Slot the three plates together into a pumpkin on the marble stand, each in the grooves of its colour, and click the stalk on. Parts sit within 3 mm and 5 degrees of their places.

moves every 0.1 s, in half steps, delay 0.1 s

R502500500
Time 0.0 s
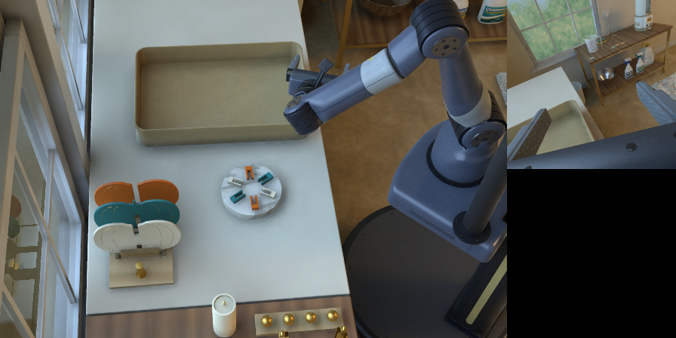C557 R550854557525531592597496475110e598781514

B505499500
R502498502 B518497500
B534495500
B545493500
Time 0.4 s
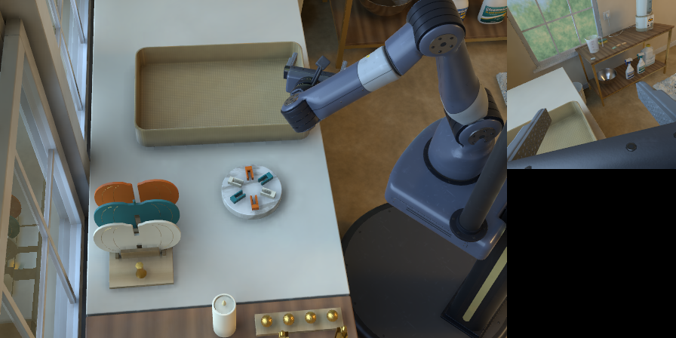C557 R545854562525531592597496475110e593781520

B547493500
B541494500
B527496499
hold
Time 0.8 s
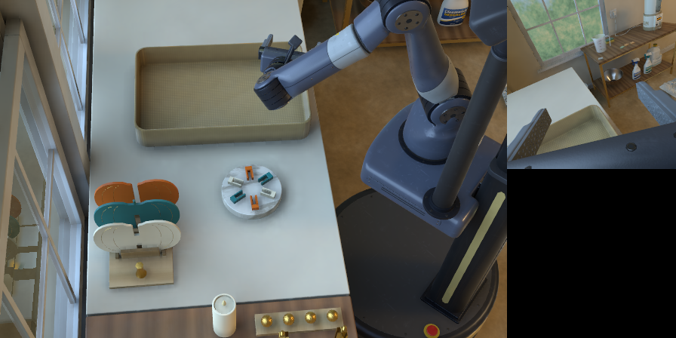C557 R532854575525531592597496475110e581781532

hold
hold
hold
hold
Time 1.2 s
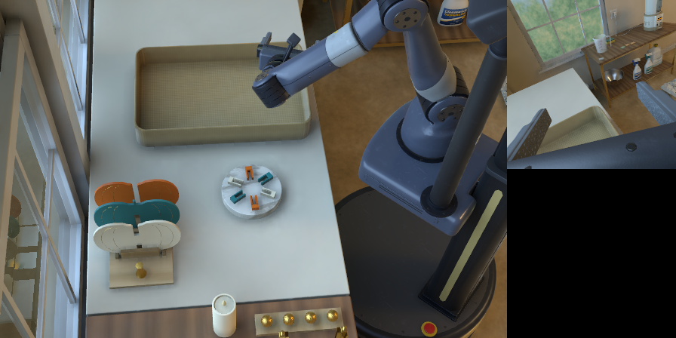C557 R533854575525531592597496475110e581781532

hold
hold
R491504492498492502460
R479508480498482502460
R464516463495468503460
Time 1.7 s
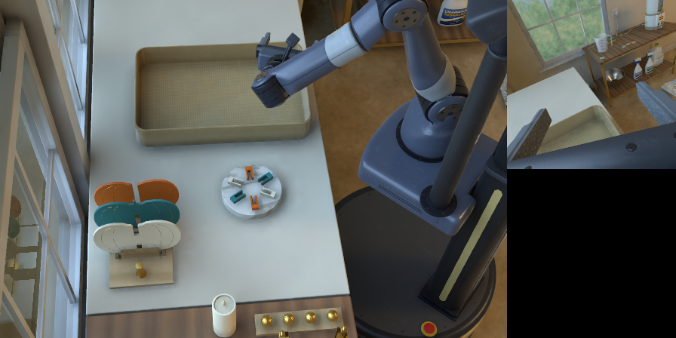C557 R531855574521532593598496479103e581781531

R450524451493458505460
R439526441493450503460
R434528436493448503460
R432530432491446503460
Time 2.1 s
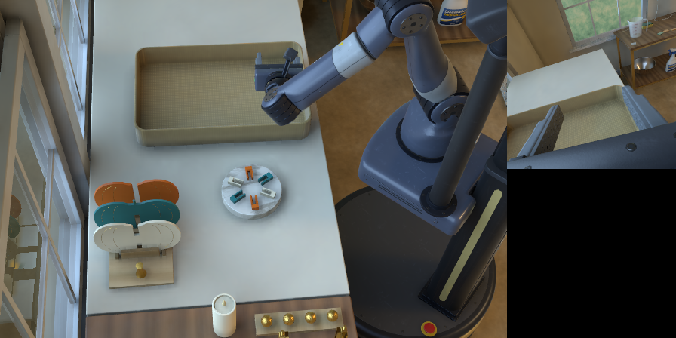C557 R519860562490535593599498512067e583780526

R433532430490446500500
R433530428490446498500
R433530426492444497500
R434532422492444497500
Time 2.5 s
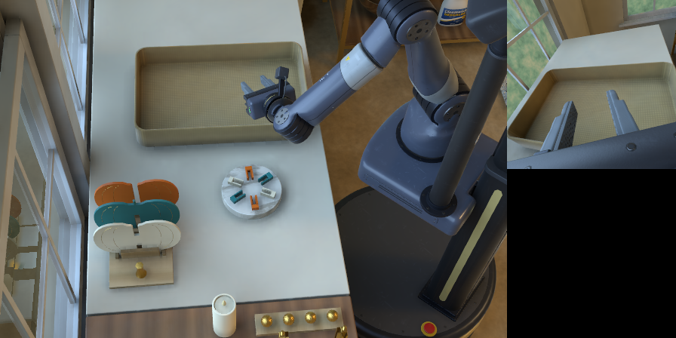C557 R504866546454541579586499550032e584781522

R434532420492444497500
R436530420493446495500
R439530419493446493500
R437530414493444493500
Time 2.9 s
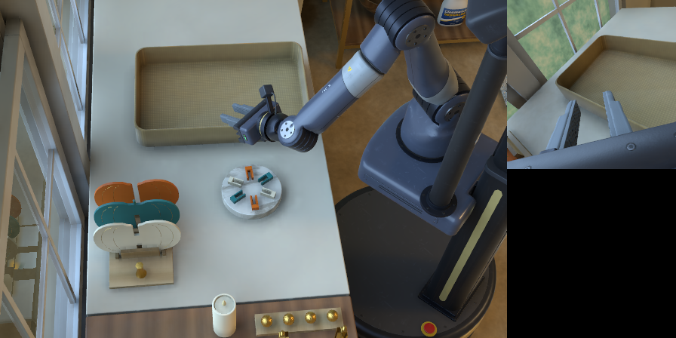C557 R490874527428546552559499581032e581783520

R439528417495446493500
R439530415495446491500
R443530415495446491500
R448526422495450491500
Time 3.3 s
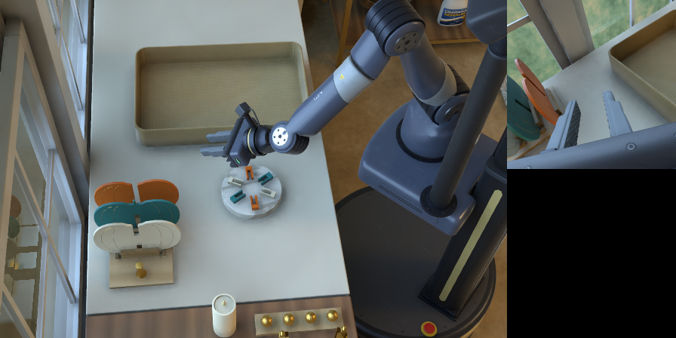C557 R477880507417553519521499598032e575786519

R456520434497456491500
R468514450499466496500
R479508470498480498500
R490502488498490498500
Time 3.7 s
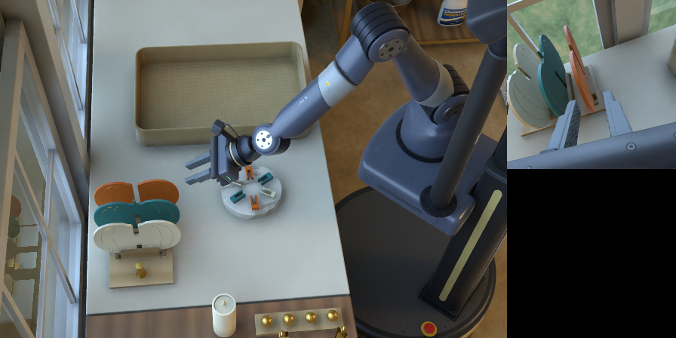C557 R469885494418557494493500600032e570790519

hold
R500496500
hold
hold
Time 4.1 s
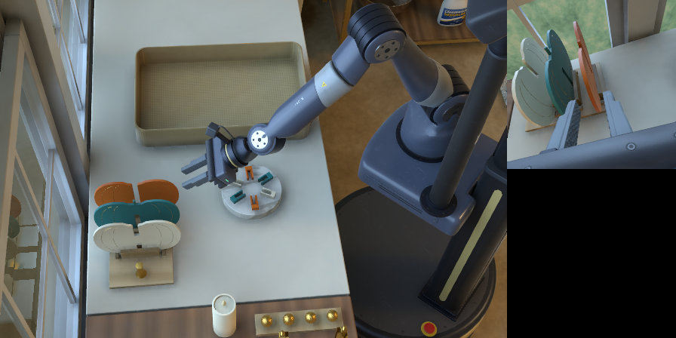C557 R468885493419558492490500599032e570790519

hold
hold
R504498503
hold
hold
R502498502
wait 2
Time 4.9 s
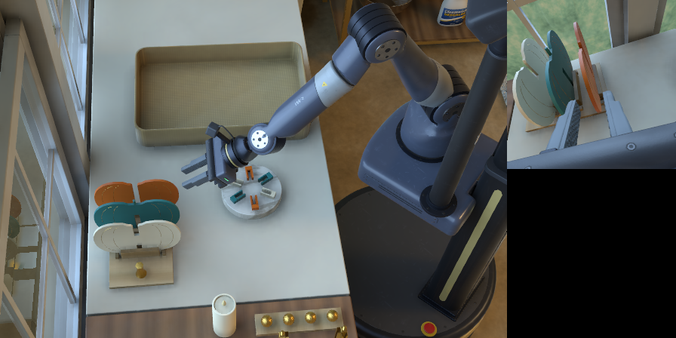C557 R468885493419558492490500600032e570790519

R486504498
R468510497500500502500
R452516496
R442520494502500502500
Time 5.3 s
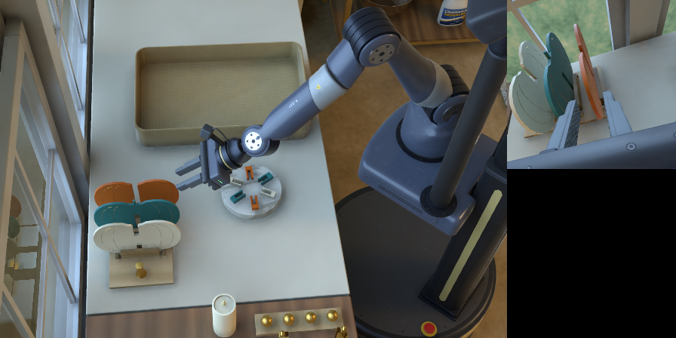C557 R462887492418557492490500600032e565794518

R444526495
R450530496500500500488
R460524497
R470518499
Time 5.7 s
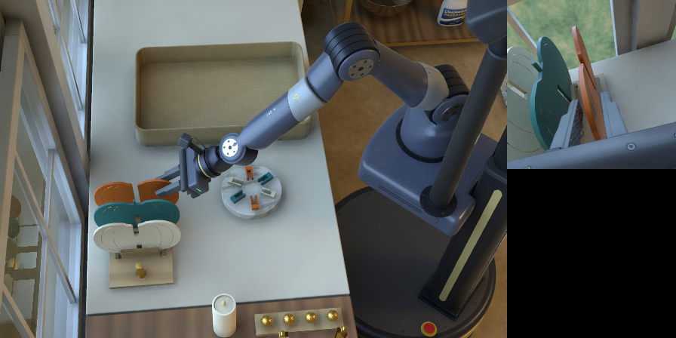C557 R450894491418557492490499600020e557802517

R484510499
hold
hold
R504498501500500500480
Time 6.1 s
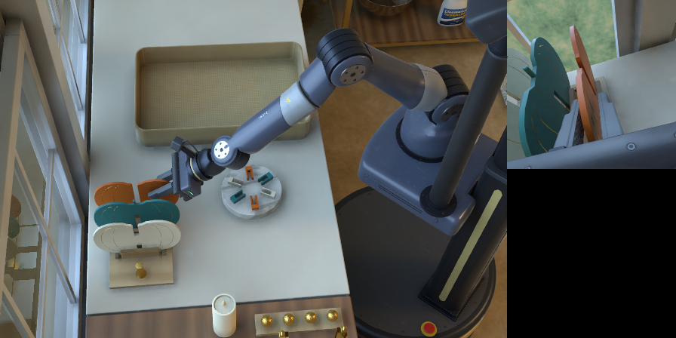C557 R448895491418557492490499600020e555805516

R502498500
hold
hold
hold
